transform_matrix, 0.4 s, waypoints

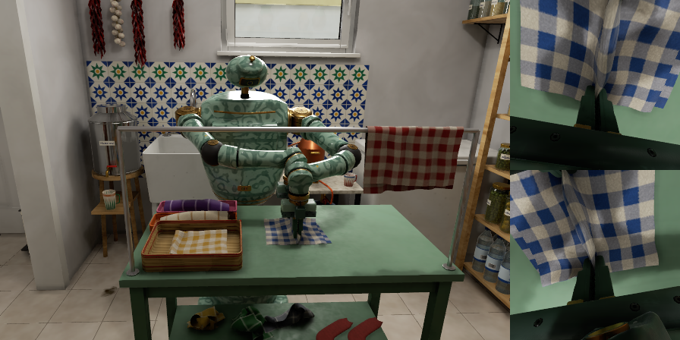R 415 166 49, 0 -1 -100, 0 -100 1, 3. L 531 173 30, 0 1 -100, 0 100 1, 3. Base. Camera 1602 -27 596, -95 5 -30, 4 100 2
right matrix: 1.000 -0.001 -0.003 0.415 -0.001 -1.000 -0.008 0.166 -0.003 0.008 -1.000 0.049; gripper: 0.003
left matrix: -1.000 -0.003 -0.004 0.531 -0.003 1.000 0.014 0.173 0.004 0.014 -1.000 0.030; gripper: 0.003
base: 0.000 0.000 0.000

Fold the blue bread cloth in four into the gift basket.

right matrix: 1.000 -0.001 -0.002 0.415 -0.001 -1.000 -0.007 0.166 -0.002 0.007 -1.000 0.067; gripper: 0.004
left matrix: -1.000 -0.004 -0.005 0.532 -0.004 1.000 0.014 0.173 0.004 0.014 -1.000 0.061; gripper: 0.004
